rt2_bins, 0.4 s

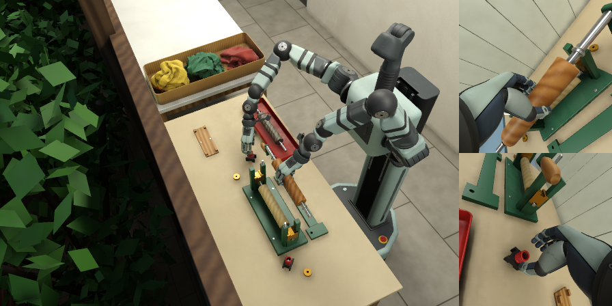R 492 -270 83, -5 6 -100, 66 75 1, 45, tips 12 10 104, 18 68 106, 4 68 105, -11 68 103. L 475 34 228, 1 0 -100, -100 2 -1, 38, tips 14 -16 104, 18 -66 105, 3 -66 105, -11 -66 102. Base. Camera 914 784 1487, -18 -60 -78, -92 39 -9

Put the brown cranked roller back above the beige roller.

0 128 128 128 128 128 128 111 128 128 128 128 128 128 128 128 128 128 128 128 167 126 128 129 128 129 183 128 128 128 128 128 128 128 128 128 128 128 128 128 128 128
